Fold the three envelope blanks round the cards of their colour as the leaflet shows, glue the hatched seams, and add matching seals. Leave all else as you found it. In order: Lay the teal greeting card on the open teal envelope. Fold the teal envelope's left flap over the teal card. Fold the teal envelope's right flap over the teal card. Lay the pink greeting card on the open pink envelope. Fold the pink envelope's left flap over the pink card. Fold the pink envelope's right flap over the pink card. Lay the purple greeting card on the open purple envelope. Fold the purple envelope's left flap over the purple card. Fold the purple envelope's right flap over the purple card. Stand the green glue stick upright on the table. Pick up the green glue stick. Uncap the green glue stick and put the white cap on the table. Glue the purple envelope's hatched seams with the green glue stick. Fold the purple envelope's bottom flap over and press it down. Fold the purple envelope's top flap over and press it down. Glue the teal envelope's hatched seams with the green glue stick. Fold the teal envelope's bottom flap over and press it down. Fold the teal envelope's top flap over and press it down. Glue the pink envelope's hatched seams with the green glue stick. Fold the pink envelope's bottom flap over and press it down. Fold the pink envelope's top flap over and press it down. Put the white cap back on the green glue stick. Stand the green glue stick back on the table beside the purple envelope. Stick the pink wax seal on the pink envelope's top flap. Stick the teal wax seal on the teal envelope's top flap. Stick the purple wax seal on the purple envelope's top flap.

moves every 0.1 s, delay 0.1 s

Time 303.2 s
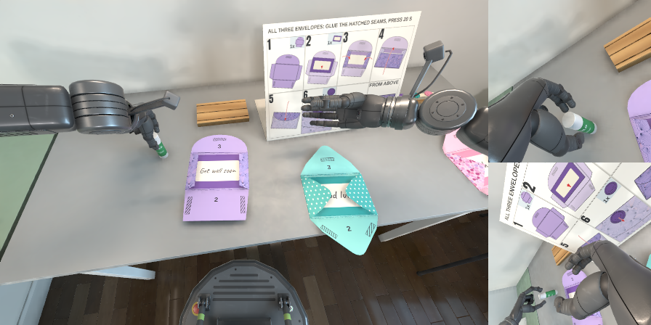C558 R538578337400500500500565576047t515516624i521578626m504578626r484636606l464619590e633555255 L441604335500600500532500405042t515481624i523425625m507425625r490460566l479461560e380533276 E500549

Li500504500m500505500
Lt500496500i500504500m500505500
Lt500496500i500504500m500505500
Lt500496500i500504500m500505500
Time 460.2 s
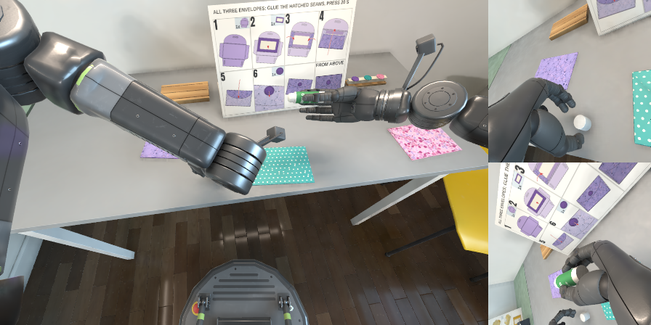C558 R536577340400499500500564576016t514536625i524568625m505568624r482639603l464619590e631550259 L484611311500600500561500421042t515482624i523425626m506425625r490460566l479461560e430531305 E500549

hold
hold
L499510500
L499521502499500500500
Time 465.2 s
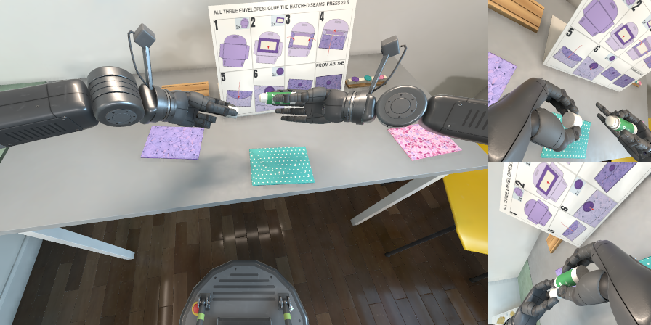C558 R519576339400497499497564577016t514536625i524568625m505568624r482639603l464619590e625544270 L492583337596527499517438423016t515470624i524439625m505438625r490458556l478459551e382550280 E500549

R493499498 L504489508499500481500
R493498499500500501500 L504490507500500483500
R495499499 L502494504500499490500
L500497500500500496500
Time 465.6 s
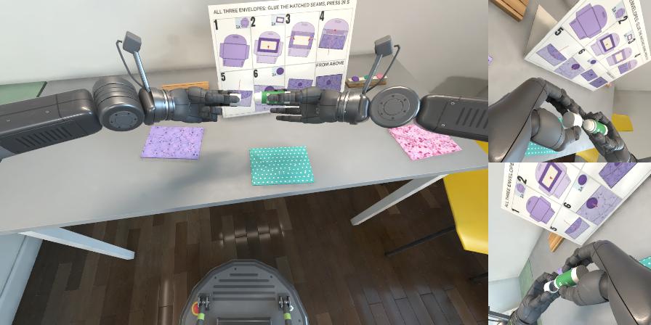C558 R516576339400496499497564577016t514536625i524568625m505568624r482639603l464619590e623542272 L494578340600502500501435424016t515470624i524439625m505438625r490458556l478459551e381555279 E500549

hold
L500499499
hold
hold
R501499499 L501499499
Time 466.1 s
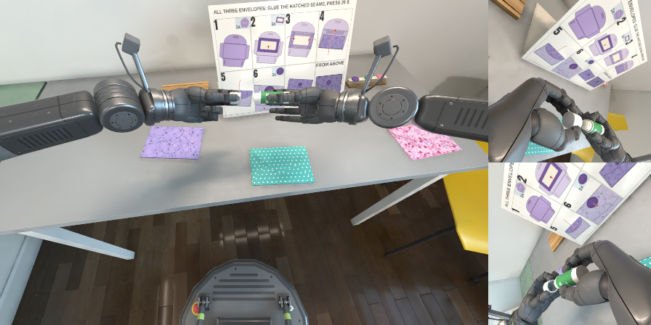C558 R516576339400496499497564577016t514536625i524568625m505568624r482639603l464619590e623542273 L494577340600500500500435424016t515470624i524439625m505438625r490458556l478459551e381556278 E500549

hold
hold
R500498499
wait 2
R490499497500501499500
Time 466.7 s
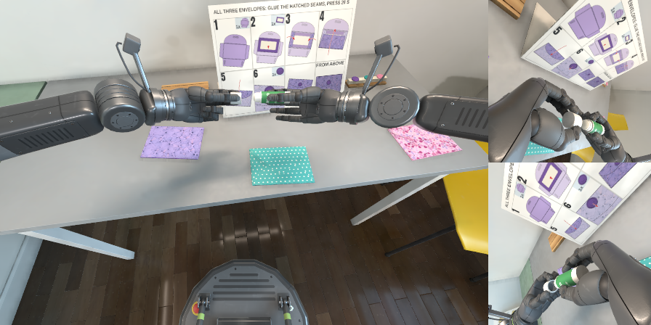C558 R516576339400496499497564577016t514536625i524568625m505568624r482639603l464619590e623542272 L494577340600500500500435424016t515470624i524439625m505438625r490458556l478459551e381556279 E500549

R482499496500502498500
R483499497
R490499499
R496499499
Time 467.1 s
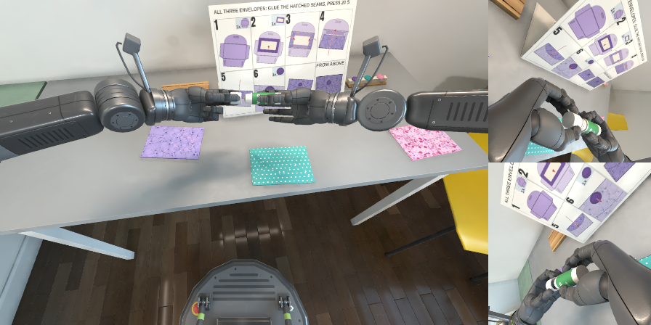C558 R511576338400498501499564577016t514536625i524568625m505568624r482639603l464619590e619533277 L494577340600500500500435424016t515470624i524439625m505438625r490458556l478459551e381556279 E500549

hold
hold
hold
R499499499
R498499499
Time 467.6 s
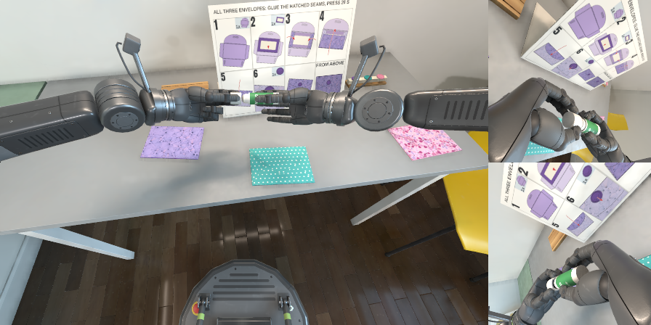C558 R510576338400498501499564577016t514536625i524568625m505568624r482639603l464619590e617532278 L494577340600500500500435424016t515470624i524439625m505438625r490458556l478459551e381556279 E500549

R496499499
R494499499
R492499499
R493499499500501500500
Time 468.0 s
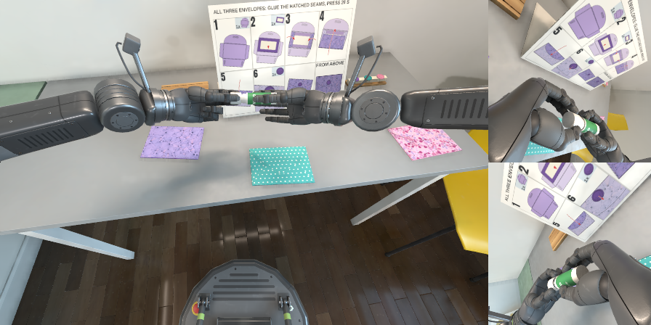C558 R508576338400498501499564577016t514536625i524568625m505568624r482639603l464619590e616531279 L494577340600500500500435424016t515470624i524439625m505438625r490458556l478459551e381556279 E500549

R496499499
hold
hold
R499499499
R495499499
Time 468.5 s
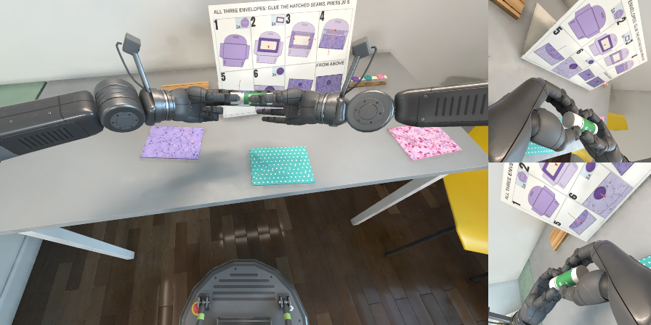C558 R506576338400498501500564577016t514536625i524568625m505568624r482639603l464619590e613528281 L494577340600500500500435424016t515470624i524439625m505438625r490458556l478459551e381556279 E500549

R491499499
R490498499
hold
hold
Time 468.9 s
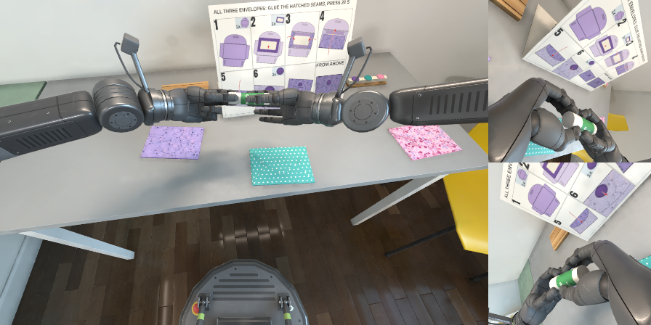C558 R504576338400498502500564576016t514536625i524567625m505568624r482639603l464619590e611526283 L493577340600500500500435424016t515470624i524440625m505438625r490458556l478459551e381556278 E500549

hold
R496499498
R495498498
R494498498 Lt501481494i498511496m501508497r499499499
R495498498
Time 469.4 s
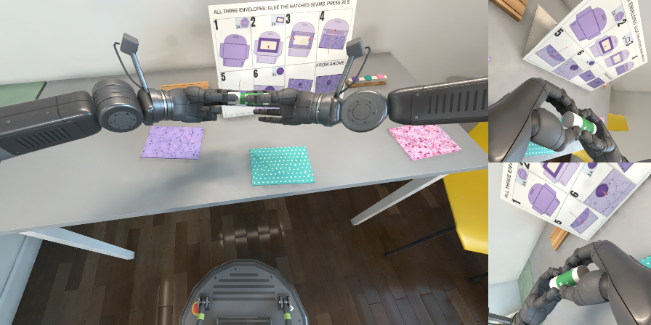C558 R504576338400498502500564576016t514536625i524567625m505568624r482639603l464619590e610526283 L493577341600500500500435424016t515470624i524440625m505438625r490458556l478459551e381556278 E500549

hold
R495498498
hold
hold
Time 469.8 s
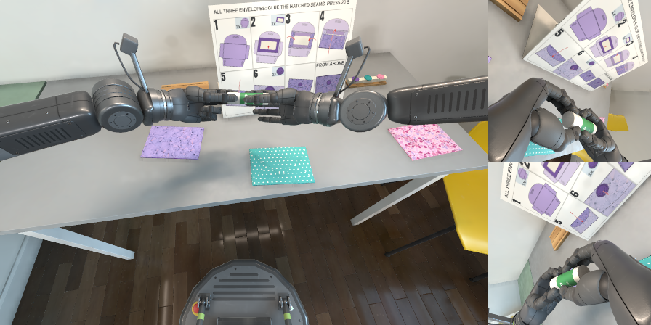C558 R504576339400498502500564576016t513536625i524567624m505568624r482639603l464619590e610526283 L493577341600500500500435424016t514470624i524440625m507437625r489457556l478458551e380556278 E500549

hold
R506499498
R511498498
hold
R503499499
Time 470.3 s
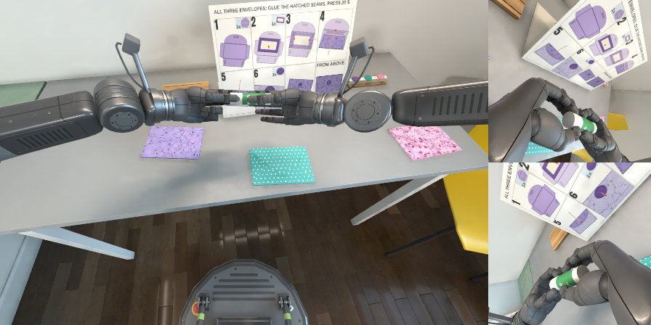C558 R506576338400498501500564577016t513536625i524567625m505568624r482639603l464619590e613528281 L495577340600500500500435424017t514470624i524440625m507437625r489457556l478458551e381556279 E500549

hold
hold
R502499499t503515495i498492498m500493497
Rt501505498i499497499m500498499 Lt503480494
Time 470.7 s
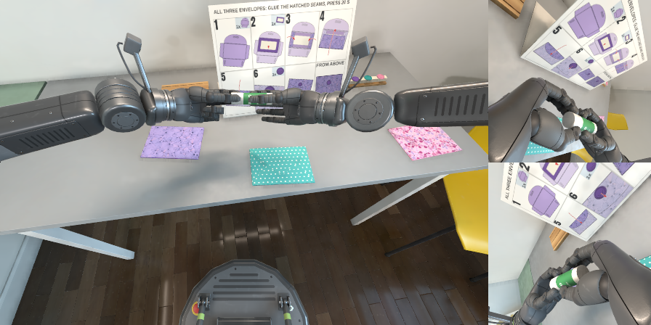C558 R506576338400498501500564577016t514536625i524567625m505568624r482639603l464619590e613528281 L495577340600500499500435424017t514470624i524440625m507437625r489457556l478458551e381556279 E500549

Rt500499500i500501500m500501500
Rt500499500i500501500m500501500r500501498l500501499
Rt500498500i500502500m500502500r500502497l499502498
Rt500498500i500502500m500502500r500503497l499503497
Rt500491499i499506500m500506500r502499500l501503496
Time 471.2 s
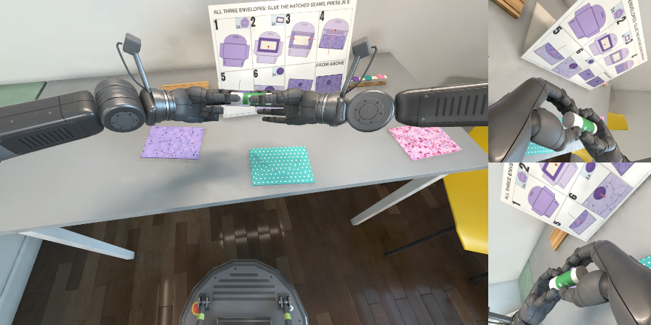C558 R507576338400498501500564577021t514534625i525570625m505570624r482640602l464620589e614528281 L494577340600500500500435424017t514470624i524440625m507437625r489457556l478458551e381556279 E500549

Rt501483500i498512501m500512501r504496501l503503496
Rt501480500i498516501m500516501r504495501l504503497
Rt501484500i498512501r503498499l503503496
Ri498505499m500505500r502496501
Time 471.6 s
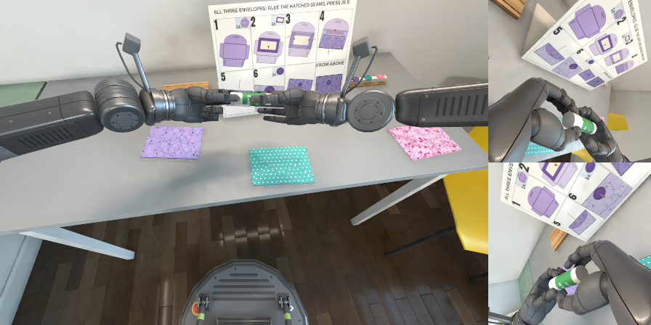C558 R507576338400498501500564577047t514519625i523581626m504582625r485637602l467623587e614528281 L494577340600500500500435424017t514470624i524440625m507437625r489457556l478458551e381556279 E500549

Ri499499499m500499500r501494503l502501498
Ri499497499m500497500r501493505
Ri500497500m500496500r501494505
Rr500495504 Lt504480493
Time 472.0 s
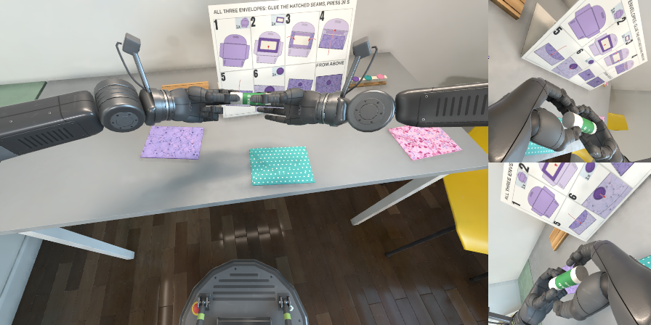C558 R507576338400498501500564577060t515511625i521585625m504586625r487631605l469625583e614528281 L494577340600500500500435424017t514470624i524440625m507437625r489457556l478458551e381556279 E500549

Rr500495504
Rr500495504
Rr500495504
Rr500496503
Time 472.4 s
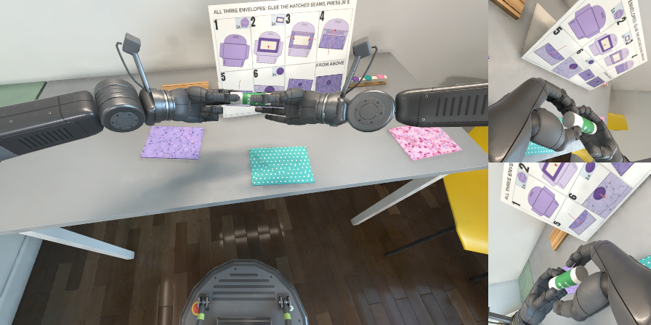C558 R507576338400498501500564577058t515510625i521583625m504583625r487625610l469625583e614528281 L494577340600500500500435424017t515470624i524439625m507437625r489457556l478458551e381556279 E500549

Rr500496503l500500501
Rr500496503l501499502
Rr500495503l501498504
R503499499r500495503l501496504
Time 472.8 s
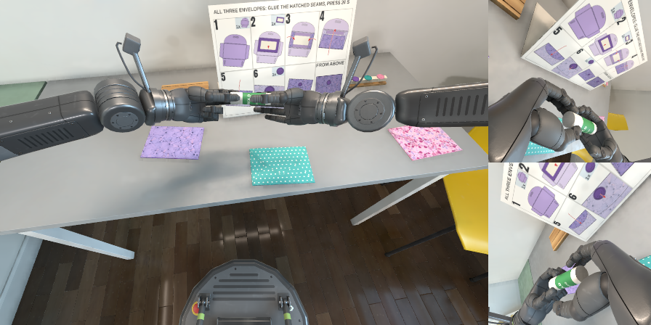C558 R507576338400498501500564577058t515510625i521583625m504583625r488619614l469625583e614528281 L494577340600500500500435424017t515470624i524439625m507437625r489457556l478458551e381556279 E500549

R518498499r500495503l501496504
R535498498r500496503l501497504
R544498498502498498500r500496503l501497503
R544499498504496495500r500496503l501497503 L499499499501500501500
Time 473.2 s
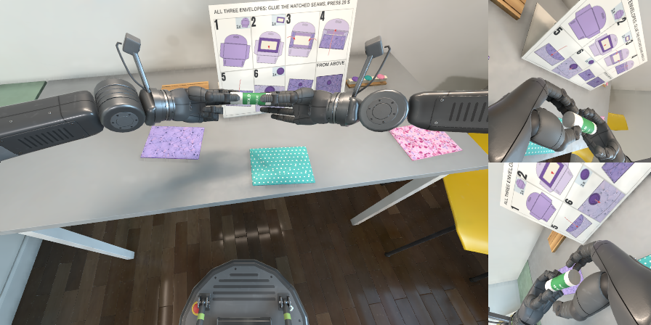C558 R514576338400498502500564577058t515510625i521583625m504583625r488613618l471620589e621535274 L494577340600500500500435424017t515470624i524439625m507437625r489457556l478458551e381556278 E500549

R532499499506494491500r500495503l501496504 L485500502502501508500
R518498498508492488500r500495502l500497503 L470501505503502515500
R510498498510491487500r500495501l500496504 L463500506504503517500
R508498499510490487500r500495500l500496504 L464501505504504518500
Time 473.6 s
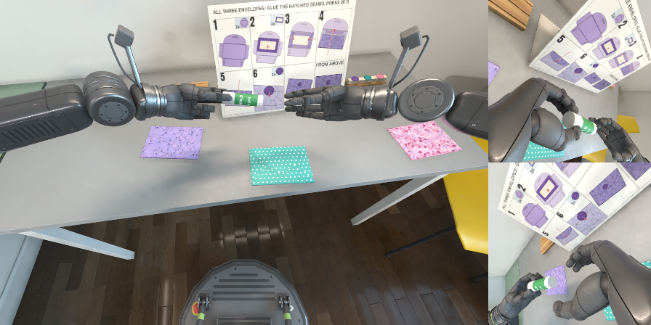C558 R528577337401511493501558582058t515510625i521583625m504583625r488608621l472616593e629545264 L488578342599512499506438422017t515470624i524439625m507437625r489457556l478458551e378552276 E500549

R509499499510490486500r500496500l500495504 L465500505504504518500
R509499498510490486500r500496500l500495504 L465501505504503519500
R509498498509491486500r500496500 L465501505504503519500e495489492
R509498498509491487500r500495500l500498501e499492501 L465501505503503518500e496490493
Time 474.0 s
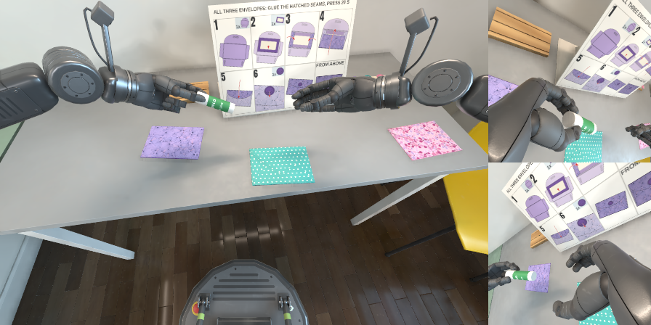C558 R533577337407532482499545589058t515510625i521583625m504583625r488602621l472609599e629544263 L472580344592538495518445418017t515470624i524439625m507437625r489457556l478458551e375548271 E500549

R509499498510490486500r500495500l500497502 L465502506503503518500e497491494
R509499498510490486500r500496500l500497502 L466501506504504518500
R509499498509491486500r500496500l500498501 L466501505504504519500
R508499498509491487500r500496500l500498501 L466502505504503519500
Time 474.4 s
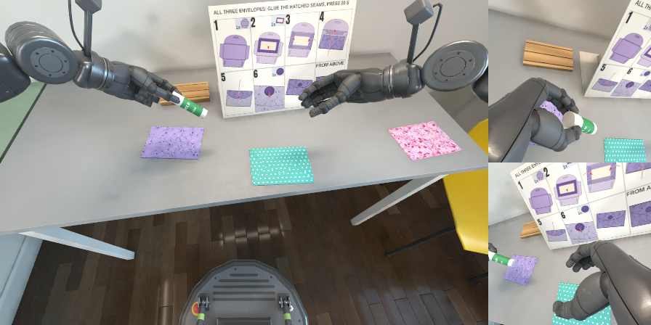C558 R537578336419553476494533594058t515510625i521583625m504583625r488596621l472604602e629541263 L457582347579561493527456414017t515470624i524439625m507437625r489457556l478458551e374545268 E500549

R508499497510490487500r500495500l500497501 L467502505504503518500
R509499497510490486500r500495500l499499501 L467502505504503518500
R509499497510491486500r500495500l499499500 L466502505504503519500
R508500497509491486500r500496500l499499500 L466502505504503518500e499493497
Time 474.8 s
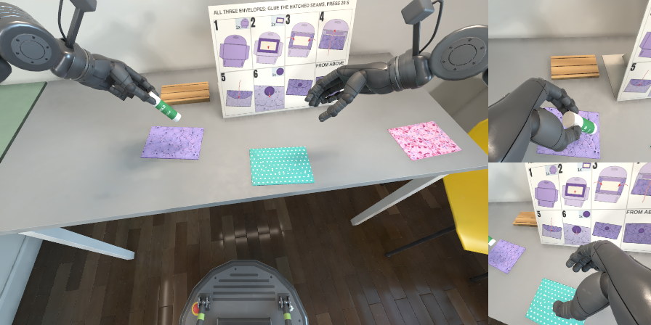C558 R542579335435572475485521597058t515510625i521583625m504583625r488591621l473599605e628539264 L441584349558581494533469411017t515470624i524439625m507437625r489457556l478458551e373543266 E500549

R508499497509490486500r500496500l500498501 L466502505504503518500
R508499497510490487500r500496500l501496502 L467503504504503518500
R508499497510491487500l501496502 L468503504504503519500
R509500496509491486500e499493499 L468503505504503519500
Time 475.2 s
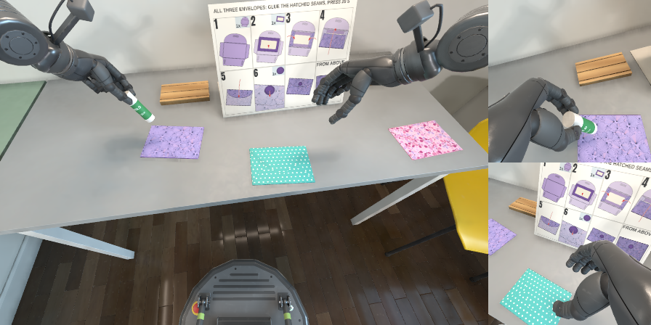C558 R546579334455586478475511596058t515510625i521583625m504583625r488586621l472597606e628537263 L426586351535594497535484408017t516470624i524439625m507437625r489457556l478458551e372540264 E500549

R508501496509491486500l500497501e498492500 L467503505504503518500
R508501496510491486500l500497501 L468507505504503517500
R508501496510490486500l500496502 L475523508503503514500
R508500496510490487500l500496501 L484534510502502509500
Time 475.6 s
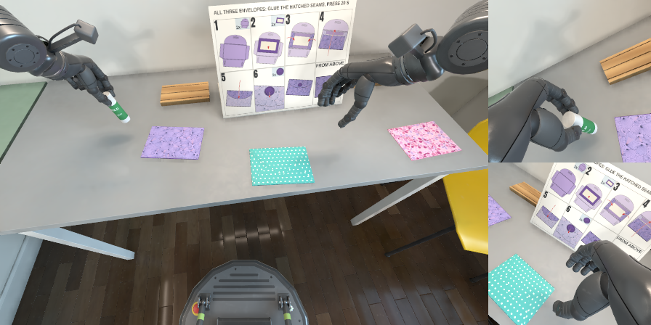C558 R551581334477596486464504593058t515510625i521583625m504583625r488584621l473592608e628535263 L410589355508600501533498406017t516470624i524439625m507437625r489457556l478458551e371541263 E500549

R508501496509491487500l500496501 L493525507
R508501496508492487500l500496500
R506499497506494492500l500497500
R502499498
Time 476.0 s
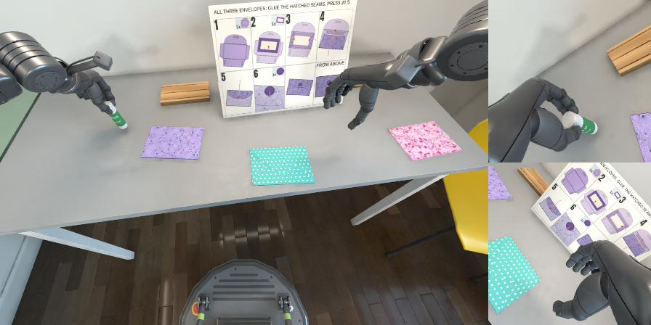C558 R555582333498600498452500587058t515510625i521583625m504583625r488584621l473587609e629535261 L406599357500600502531502405017t516470624i524439625m507437625r489457556l478458551e372544265 E500549

L500499499
hold
hold
Lt503481494m499510496
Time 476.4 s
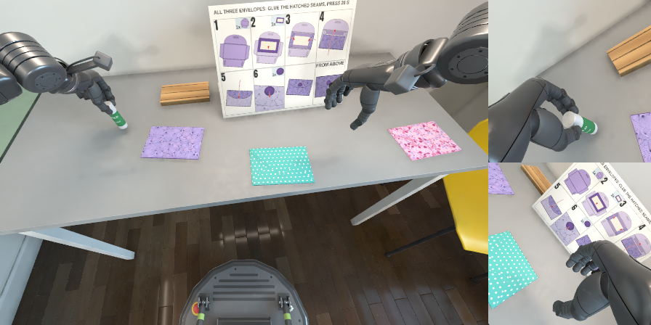C558 R555582333499600500450500586058t515510625i521583625m504583625r488584621l473585609e629535261 L406599358500600503531503405017t516470624i524439625m507437625r489457556l478458551e372544265 E500549

Ri499501501m500499500
Rt500495500i498507501m500490497r500493499l500499500
Rt500487500i496515500m500470480r500477490l502482499
Rt500481499i495518499m501464461r501459468l506460485
